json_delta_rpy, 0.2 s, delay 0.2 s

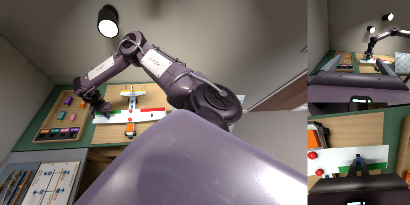R 543 -131 117, 0 0 -100, 77 64 0, 11. L 449 398 402, 48 -88 -7, -87 -48 11, 110. Base. Head -53 55. Camera 99 -55 729, 34 -46 -82, -80 -60 0

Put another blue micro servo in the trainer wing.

{"right": {"position": {"x": -1.8, "y": 0.9, "z": -2.0}, "rotation": {"roll": 0.0, "pitch": 0.0, "yaw": 0.7}, "grip": 0.00}}
